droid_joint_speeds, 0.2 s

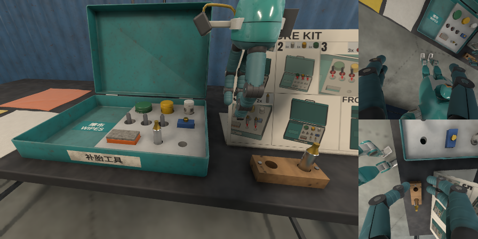R joints 94 69 -83 120 94 -78 94, 397 -196 148, 4 -1 -100, 91 -41 4, 34, tips 0 -26 145, 12 25 147, -12 25 147. L joints 130 60 -86 64 -61 115 -53, 474 233 484, 0 0 -100, 0 -100 0, 126, tips 0 75 145, 12 -74 147, -12 -74 147. Torso joints 485. Base. Head -17 29. Camera 195 -27 248, 84 -26 -48, -30 -96 0

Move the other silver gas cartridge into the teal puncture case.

[-0.12, 0.51, 0.03, 0.35, -0.01, 0.04, -0.17, 0.73, 0.000, 0.000, 0.000, 0.000, 0.000, 0.000, 0.000, 0.000, 0.000, 0.00, 0.00, 0.00, 0.00, 0.00, 0.00, 0.00, 0.00, 0.000, 0.000, 0.000, 0.000, 0.000, 0.000, 0.000, 0.000, 0.000, 0.000, 0.000, 0.000, 0.00, 0.00, 0.00]
